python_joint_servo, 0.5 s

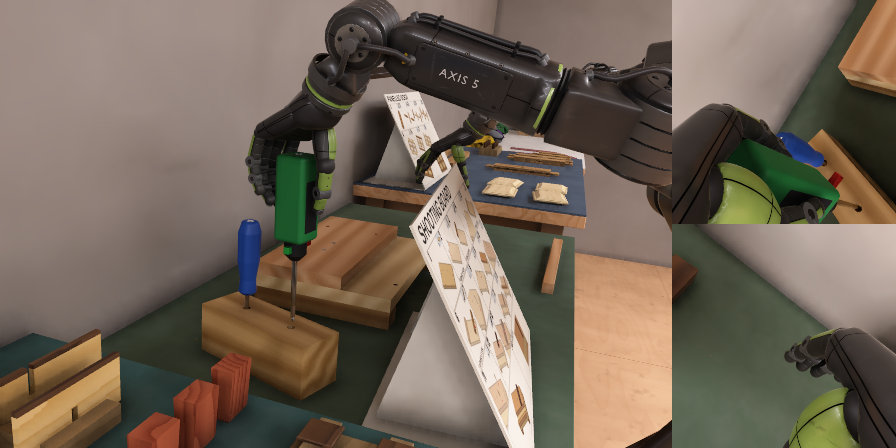R joints 78 86 -91 120 50 -57 60, 438 -396 142, 0 -1 -100, 98 -21 0, 96, tips 15 -12 123, 21 106 124, 4 106 125, -12 107 121, -29 104 102. L joints 77 52 -58 62 90 -73 -35, 610 386 241, 3 4 -100, -79 62 0, 34, tips 28 -22 124, 19 -74 126, 3 -69 125, -13 -64 122, -28 -67 109. Torso joints 445. Base. Camera 435 1087 408, 17 -95 -26, -98 -19 7
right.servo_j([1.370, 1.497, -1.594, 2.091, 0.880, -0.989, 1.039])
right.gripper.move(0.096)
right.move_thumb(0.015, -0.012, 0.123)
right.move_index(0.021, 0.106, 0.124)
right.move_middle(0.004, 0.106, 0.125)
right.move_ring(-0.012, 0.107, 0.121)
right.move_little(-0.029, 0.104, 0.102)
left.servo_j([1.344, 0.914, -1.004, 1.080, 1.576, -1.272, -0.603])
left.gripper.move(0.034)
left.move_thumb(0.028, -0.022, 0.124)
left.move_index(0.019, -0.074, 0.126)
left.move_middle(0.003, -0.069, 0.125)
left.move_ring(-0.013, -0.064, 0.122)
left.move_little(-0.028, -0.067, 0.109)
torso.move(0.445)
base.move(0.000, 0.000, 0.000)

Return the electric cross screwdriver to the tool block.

right.move_little(-0.028, 0.104, 0.103)
left.servo_j([1.310, 0.923, -0.999, 1.097, 1.577, -1.240, -0.620])
left.gripper.move(0.019)
left.move_thumb(0.025, -0.039, 0.120)
left.move_index(0.019, -0.063, 0.124)
left.move_middle(0.004, -0.064, 0.123)
left.move_ring(-0.012, -0.064, 0.121)
left.move_little(-0.027, -0.067, 0.109)
